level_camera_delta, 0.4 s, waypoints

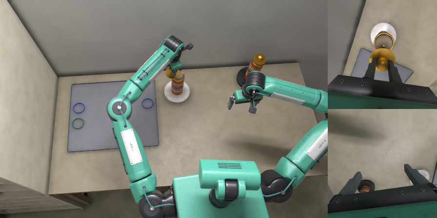R 359 1210 566, 0 100 0, -99 0 -15, 110. L 41 1251 779, 0 100 1, 34 1 -94, 29. Base. Camera 2281, 0 91 41, 100 0 0

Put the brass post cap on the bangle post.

R500500500500500500500 L514502506500501500489 B500499500
